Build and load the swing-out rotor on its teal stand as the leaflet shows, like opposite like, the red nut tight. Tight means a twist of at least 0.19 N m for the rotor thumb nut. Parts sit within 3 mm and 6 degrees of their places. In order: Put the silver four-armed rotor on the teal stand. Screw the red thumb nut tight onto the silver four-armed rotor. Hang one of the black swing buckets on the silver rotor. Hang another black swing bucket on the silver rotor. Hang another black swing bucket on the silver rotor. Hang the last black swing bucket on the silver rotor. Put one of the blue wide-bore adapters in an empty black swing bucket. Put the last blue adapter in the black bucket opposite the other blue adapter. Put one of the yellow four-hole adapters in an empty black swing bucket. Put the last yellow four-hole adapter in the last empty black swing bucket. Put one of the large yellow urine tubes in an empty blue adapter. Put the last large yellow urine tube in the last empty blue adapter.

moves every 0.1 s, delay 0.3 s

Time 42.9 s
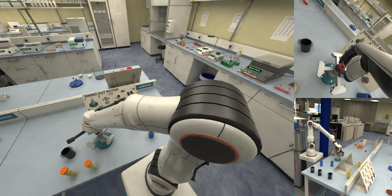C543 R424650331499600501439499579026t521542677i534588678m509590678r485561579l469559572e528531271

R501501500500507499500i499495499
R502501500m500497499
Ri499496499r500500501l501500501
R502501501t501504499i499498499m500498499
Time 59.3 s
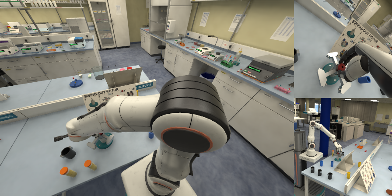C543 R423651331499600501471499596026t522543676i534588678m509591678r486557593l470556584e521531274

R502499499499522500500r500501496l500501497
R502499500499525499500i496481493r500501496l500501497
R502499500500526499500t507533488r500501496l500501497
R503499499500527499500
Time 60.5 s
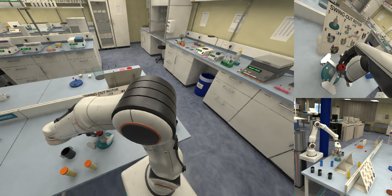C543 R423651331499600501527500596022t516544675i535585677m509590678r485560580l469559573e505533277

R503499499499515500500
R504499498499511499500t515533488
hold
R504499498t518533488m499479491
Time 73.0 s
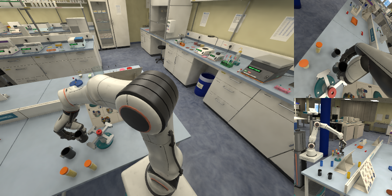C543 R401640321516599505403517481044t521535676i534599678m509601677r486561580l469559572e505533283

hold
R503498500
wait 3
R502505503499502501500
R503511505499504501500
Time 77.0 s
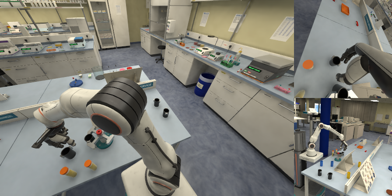C543 R381652310522598497403522511057t521528677i534606678m509606677r486557589l469557579e490538285

R498507498
Rl501500502
Rl501499501
hold
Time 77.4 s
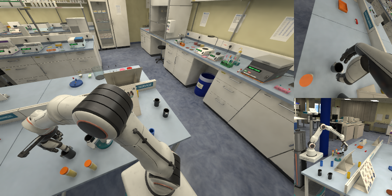C543 R373658306522597496404523517057t521528677i534606678m509606677r486557593l469557582e482542284

Rl500499501
hold
R501499500
hold
R501500500t500497500i500502500m500502501l501500500
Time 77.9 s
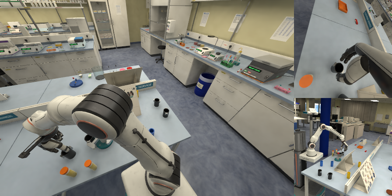C543 R373658306521598496404522517057t521528677i534606678m509606677r486557594l469556584e482542284

R501507500t500493500i500506500m500506501
R502515501501499501500
R502520501m500503500
R501521501
R501518500500500500500
R502512500
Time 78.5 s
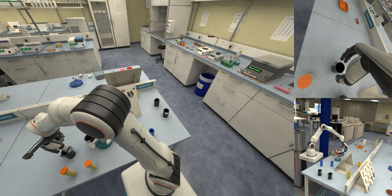C543 R373663306521598497404521517068t521522677i534611678m509611678r486557594l470556584e481543285

R501505500
hold
hold
hold
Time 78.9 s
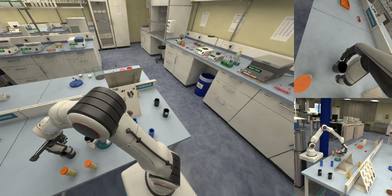C543 R373670307521598497404522516069t521521677i534611678m509611678r486557594l470556584e477545286

hold
Rt501505500i500497500m500497500
Rt501510500i500491500m500491500
Rt500513500i500487500m500487500
Rt500504499i500497499m500498499
Rt501516496i499492498m500493497r500500497l500500498
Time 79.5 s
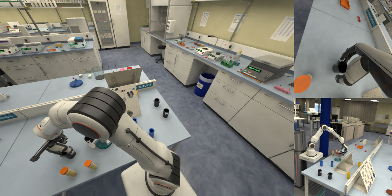C543 R373670307521598497404521517065t521523677i534610678m509610678r486557594l470556584e477545286

Rt502529492i498487497m499487495r500500496l500500496
Rt503538489i498481496m499481495r500500496l501501496
R502495499t503535490m499482495r500500496l501501496
R502491500t504536489i498480495m500481494r500500496l501501497
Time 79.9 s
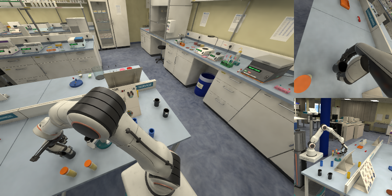C543 R373670307521598497404521517046t522534676i533601677m509602677r486557592l470556583e477545286

R501485500t503534490m500482494r500501496l500501497
R501479500t503531491i498482496m500483495r500501496l500501497
R501472500t503529492i498484496m500485495r500501496l500501497
R501470500t502526493i498486497m500486496r499501496l500501497
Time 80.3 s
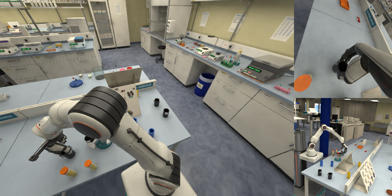C543 R373668306521598497404521517043t521536676i534600678m509601678r486557587l470557578e478544285

R501473500t502524494i498487497m500488496r499501497l500501497
R501478499t502522494i498488497r499501497
R501487499t502521495m499489496r500502498l500501498
Rt502520495i499489497
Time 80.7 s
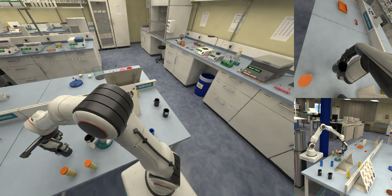C543 R373656307520598497404521517044t521535676i534600678m509601678r486558582l469558574e482542284

Rr500502499
Rt502522495i499488498
R501497501t502523494m500488496
R502488502500502500500t502524494i498487497
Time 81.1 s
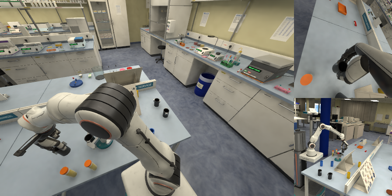C543 R373652306521598497404521517044t521535676i534600678m508600678r486560580l469560572e484541284

R505477504500504500500t502523494
R510469510500508501500t502522494i498488497m500489496
R517467517500511501500
R524471526501513500500
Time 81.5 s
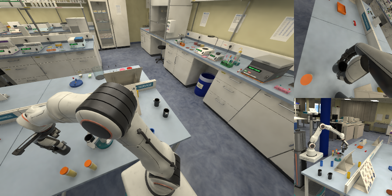C543 R374649307521598496404521519044t522535676i534600678m508600678r486561579l469560572e485540284

R529477532501515500500
R531485533501517500500
R531490534501517500500
R530494533501516499500
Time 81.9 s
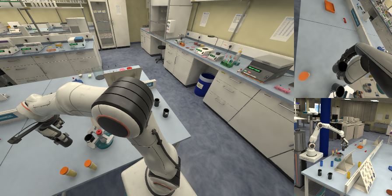C543 R381637316518598493408520535044t522535676i534600678m508600677r486561579l469560572e494536282

R529496533501516499500
R531498534502517499500
R532500535502517499500
R533503537502515500500
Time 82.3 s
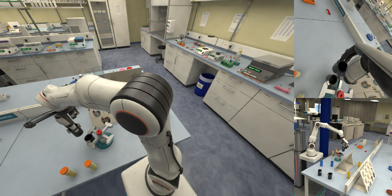C543 R394633330515598489420518557044t522535676i534600678m508600677r486561579l469560572e503533282

R532506536502514500500
R528511530501511499500
R521515522501508499500
R514516514
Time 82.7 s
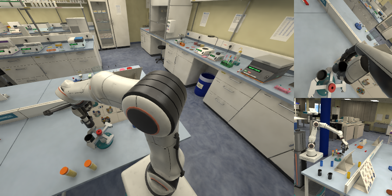C543 R407634345511599487437517575044t522535676i534600678m508600677r486561579l469560572e509532281

R507514506501501499500
R503508501
hold
R501499500501500500500
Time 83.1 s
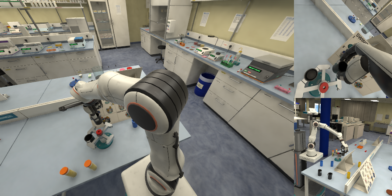C543 R415640354510599486445517582044t522535676i534600678m508600677r486561579l469560572e509532283

hold
hold
hold
R502501499500501501500
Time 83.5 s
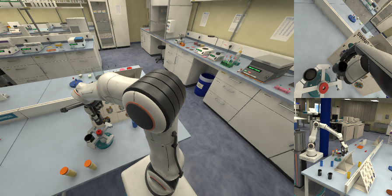C543 R415642354510599487445517582044t522535676i534600678m508600677r486561579l469560572e509533283

R503505498500502502500
R503510497
R503513496t501523494i498487497m501488496
R503515494
R504515492
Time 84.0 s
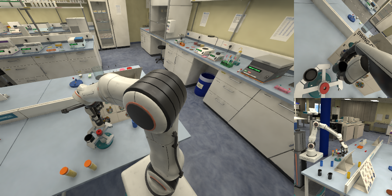C543 R415644353509599487446516583044t522535676i534600678m508600677r486561579l469560572e509532283

R505514491
R505513492
R503512495
R502511497
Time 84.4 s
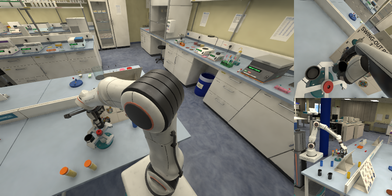C543 R416651351509599487446516583044t521535676i534600678m509600677r486561579l469560572e508533284

R502509498
R501508499
R501506500
R501504500
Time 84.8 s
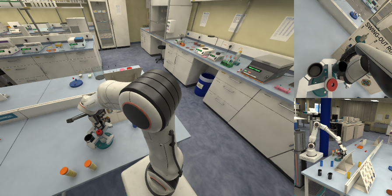C543 R417656349509599487446516583044t521535676i534600678m509600677r486561579l469560572e507533284

R501503500
R501503500
hold
hold
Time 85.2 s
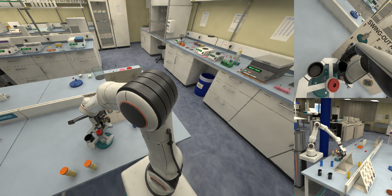C543 R417659349509599487446516583044t521535676i534600678m509600677r486561579l469560572e505533285

hold
Rt502517496i498491498m500492497
Rt500506499i499497499m500497499
R501498499t500499500i500501500m500501500
R501496499t500499500i500501500m500501500
R502487500t500499500i500502500m500502500
R503477501t500498500i500502500m500502500
R508469505500501500500t500496500i500504500m500503500
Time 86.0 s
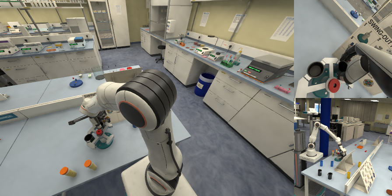C543 R417660348509599487446516583046t521534676i534601678m509601677r486561579l469560572e505533285

R515466510500503500500t500496500i500502500m500502500r500499502l500499502
R527471518500504500500t500496500r500496504
R537479525499504499500r500497509l501497507
R542487529499505499500r500499506l502496506
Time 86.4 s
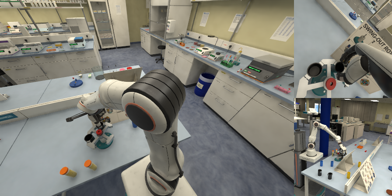C543 R418652349508599487447515583051t521531676i534604678m509604678r486561579l469560572e509532283

R544491530499505499500r500500504l501498507
R545494530499506499500i500501500r500500503l501499505
R544495530500507499500l500501504
R544496530500507499500r500500503l501500503
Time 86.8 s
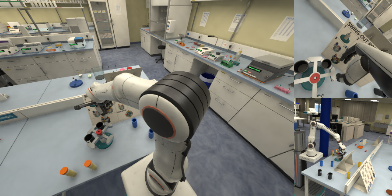C543 R432642359507599486452516586056t521528676i534605678m509605678r486557587l469556578e517531278

R544497531500507499500r500500503
R544497531500507499500r500500503
R544497530500507498500
R545497530500508498500
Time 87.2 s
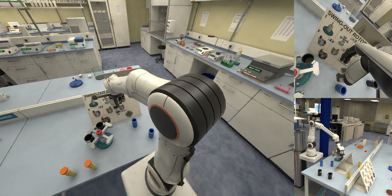C543 R451640372506599484461517590057t521528676i534606678m509605678r486557590l470556584e520531277

R544497530500508499500
R543496530500508499500
R544496530500508498500
R544497530500508498500
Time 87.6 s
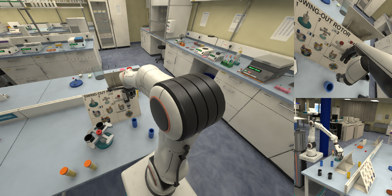C543 R470638385504598482471518594057t521528676i534606678m509605678r486557593l470555585e520531279

R544497530500507499500
R543497530500507499500
R544497531500507499500
R543498529500507499500
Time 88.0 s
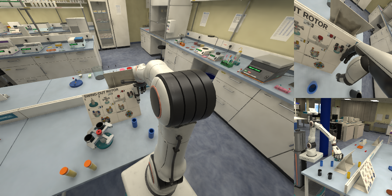C543 R489637398502598480482520596057t521528676i534606678m509605678r486557593l470555585e520532285

R543501529500506499500
R542508528500506499500
R540516527500506499500
R534526523501505498500
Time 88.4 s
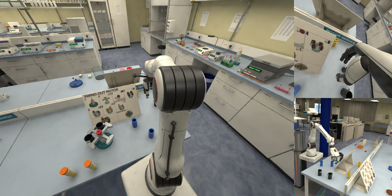C543 R508636411500598479493521597057t521528676i534606678m509605678r486557593l470555585e522533295

R527534518501504498500
R516536511501503499500
R509533506501502500500
R503525501501501499500
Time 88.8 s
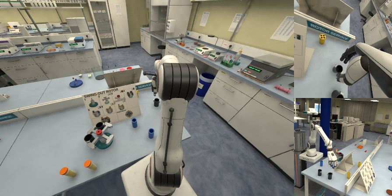C543 R524642422498597478501522598057t521528676i534606678m509605678r486557593l470555585e525538307

R501517499
R499508499
hold
hold
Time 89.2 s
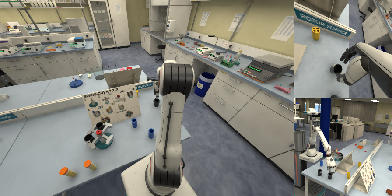C543 R530656426498597477504523597057t521528676i534606678m509605678r486557593l470555585e527542315

hold
hold
hold
hold
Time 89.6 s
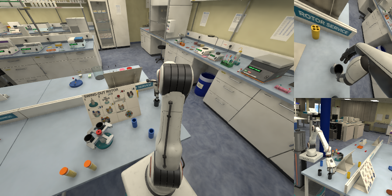C543 R530659426499598478504522597057t521528676i534606678m509605678r486557593l470555585e527542316

R499500498
hold
R499499498
hold
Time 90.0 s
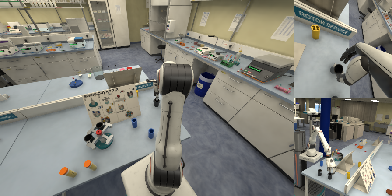C543 R530659426499598478504522597057t521528676i534606678m509605678r486557593l470555585e526542316

hold
R501506496500501500500t500496500i500503500m500504500
R502514494t500494500i500506500m500507500
R502519494500501500500
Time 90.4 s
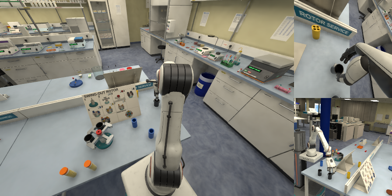C543 R529659426499598478504522597057t521528676i534606678m509605678r486557593l470555585e526542316

R501520497
R501517498
R500512498
R500506499
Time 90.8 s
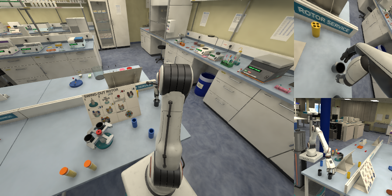C543 R530664424498598478505522597067t521523676i534611678m509611678r486557593l470555585e527543317

hold
hold
hold
Rt500507500i500495500m500495500
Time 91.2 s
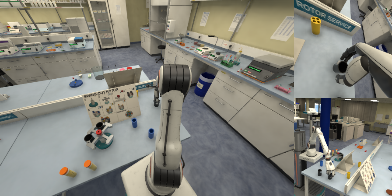C543 R530670424498597478505522597069t521522676i534612678m509612678r486557593l470555585e527544319

Rt500513500i500489500m500489500
Rt500512500i500488500m500488500
Rt500499500i499500500m499500500
Rt501508499i499498500m499498499r500500499l500500498
Rt502523495i499491498m499491497r500500496l500500496
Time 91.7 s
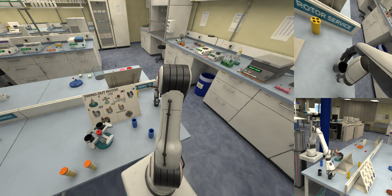C543 R530670424498598478506522597057t521528676i534607678m509607678r486557593l470555585e527544319

Rt504539488i498480495m500481494r500500496l501500496
Rt503535489r500500496l501501496
R500497499t503535489i498480495m500480494r500500496l501501496
R500494499r500501496
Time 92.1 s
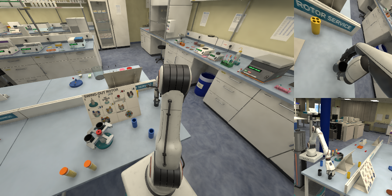C543 R530670424498598478506522597046t522535676i533602678m508603677r486557592l470555583e527544319

R500488499t503534489r500501496l500501497
R500481499t503532490i497482496m499482494r500501496l500501497
R500475499t503529491i497483496m499483494r499501496l500501497
R500472499t503528492i498484497m499484495r499501497l500501497
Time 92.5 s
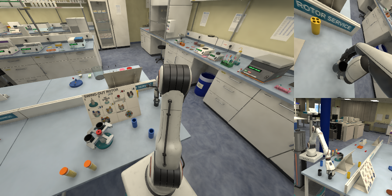C543 R530669424498598478506522597044t522537676i534601678m509602678r486557586l470556578e527544319

R500471499t502526493i498485497r499501497
R500474499500500500500m500485496r500502498l500501498
R500482499t502525494m500486496l500501499
R500493499t502524494i498486497r500502499
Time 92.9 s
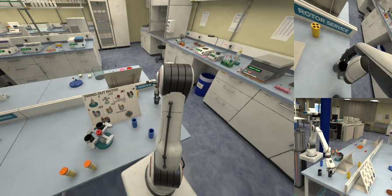C543 R530660424498598478506522597044t522536676i534601678m508602678r486558582l470558574e526541314

Rt502523494i499487497m501487496
Rt502522494m501488496
Ri499488497
R496497495500501500500t501521494
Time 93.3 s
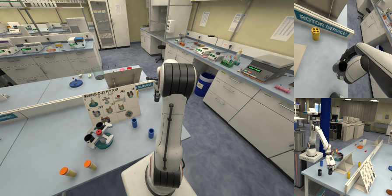C543 R530652424499598479506521597044t522536676i533601678m508601678r486560580l469559572e526540312

R489494487500502500500
R480491478500504500500t502523494
R473491471500506500500t502525494i498487497m499487496
R468492466500508499500t503526493
